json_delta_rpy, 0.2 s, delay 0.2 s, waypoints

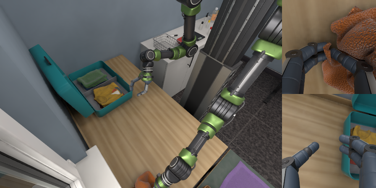R 438 -188 223, 70 0 -71, 25 -94 24, 39, tips 0 -29 145, 12 28 146, -12 28 146. L 636 294 17, 8 0 -100, 99 -11 8, 2, tips 0 9 141, 12 -10 144, -12 -9 144. Base. Camera 805 310 942, -41 -49 -77, -79 61 3

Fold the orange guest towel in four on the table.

{"right": {"position": {"x": 0.2, "y": -0.1, "z": -0.1}, "grip": 0.32, "thumb": {"thumb_x": 0.0, "thumb_y": -0.3, "thumb_z": 0.1}, "index": {"index_x": 0.0, "index_y": 0.3, "index_z": 0.1}, "middle": {"middle_x": 0.0, "middle_y": 0.3, "middle_z": 0.1}}, "left": {"position": {"x": -1.5, "y": 0.4, "z": 5.3}, "grip": 0.00, "thumb": {"thumb_x": 0.0, "thumb_y": -22.9, "thumb_z": -13.1}, "index": {"index_x": 0.0, "index_y": 19.7, "index_z": -9.2}, "middle": {"middle_x": 0.0, "middle_y": 19.0, "middle_z": -9.0}}, "base": {"forward": 0.1, "left": -0.8, "turn_left": 0.0}}
